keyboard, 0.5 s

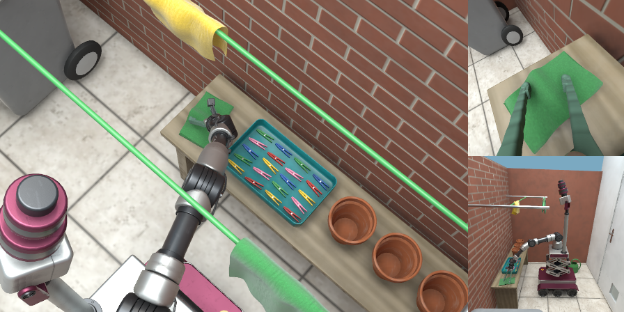R -70 2127 971, -29 79 54, 88 0 48, 68. Camera 2602, 2 93 36, 100 -2 0

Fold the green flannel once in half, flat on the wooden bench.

> q1 z4
